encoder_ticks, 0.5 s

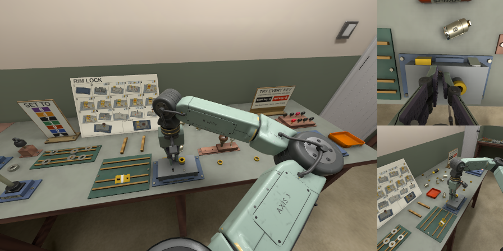R joints 66 100 -73 126 -71 98 -119, 594 -11 54, 0 0 -100, 2 -100 0, 7. Torso joints 548. Base. Camera 241 -14 490, 78 -13 -61, -16 -99 0
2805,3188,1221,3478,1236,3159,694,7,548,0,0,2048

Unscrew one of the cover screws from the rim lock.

2812,3234,1199,3473,1258,3118,778,22,547,0,0,2048
